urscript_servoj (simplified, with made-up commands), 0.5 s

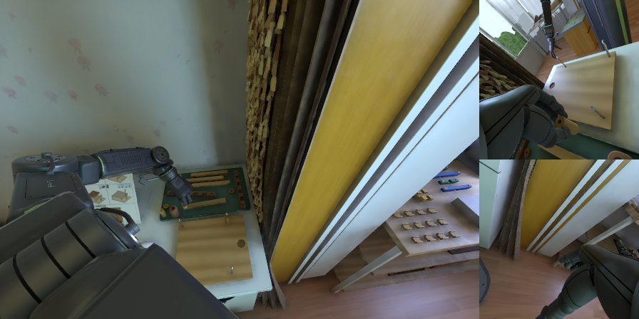R joints -25 38 -33 86 -10 -17 43, 223 -260 655, -9 -3 -100, 95 29 -10, 81, tips 13 -10 103, 18 89 104, 3 90 105, -11 90 102, -24 88 86. L joints -2 77 -29 79 121 -66 -114, 325 464 881, 1 1 -100, -3 100 1, 9, tips 12 -28 104, 20 -51 105, 5 -48 105, -8 -35 47, -18 -35 43. Torso joints 844. Base. Head 35 45. Camera 118 49 1517, 58 41 -70, 58 -81 0
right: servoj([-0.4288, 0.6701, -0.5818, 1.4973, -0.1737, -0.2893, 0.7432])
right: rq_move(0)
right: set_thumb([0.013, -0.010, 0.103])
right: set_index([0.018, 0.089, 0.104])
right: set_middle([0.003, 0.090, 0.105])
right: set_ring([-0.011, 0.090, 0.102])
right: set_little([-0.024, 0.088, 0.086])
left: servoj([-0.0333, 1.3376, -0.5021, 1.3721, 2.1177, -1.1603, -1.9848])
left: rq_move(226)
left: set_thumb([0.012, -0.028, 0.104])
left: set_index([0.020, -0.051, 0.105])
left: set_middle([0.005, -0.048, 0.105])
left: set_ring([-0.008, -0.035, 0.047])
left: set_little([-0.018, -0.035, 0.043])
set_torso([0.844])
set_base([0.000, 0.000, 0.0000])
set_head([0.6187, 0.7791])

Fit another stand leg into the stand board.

left: servoj([-0.2807, 1.5069, -0.4965, 1.5389, 2.3081, -0.9910, -2.1244])
left: rq_move(255)
left: set_thumb([0.013, -0.043, 0.099])
left: set_index([0.019, -0.042, 0.102])
left: set_middle([0.005, -0.041, 0.102])
set_base([0.000, 0.000, -0.0002])
set_head([0.6167, 0.7785])
